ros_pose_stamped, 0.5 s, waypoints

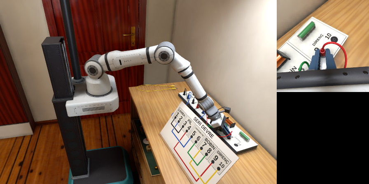R 758 -369 53, 52 -49 -70, -67 -74 1, 12. Base. Camera 85 -1037 817, 18 83 -53, 98 -20 2
pose: {position: {x: 0.7585, y: -0.3686, z: 0.0532}, orientation: {x: 0.860, y: -0.332, z: 0.360, w: 0.144}}
gripper: {position: 0.0124}
base: {forward: 0.0000, left: 0.0000, turn_left: 0.000}

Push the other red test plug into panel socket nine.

pose: {position: {x: 0.7578, y: -0.3688, z: 0.0520}, orientation: {x: 0.862, y: -0.333, z: 0.354, w: 0.142}}
gripper: {position: 0.0307}
base: {forward: 0.0002, left: 0.0000, turn_left: 0.000}
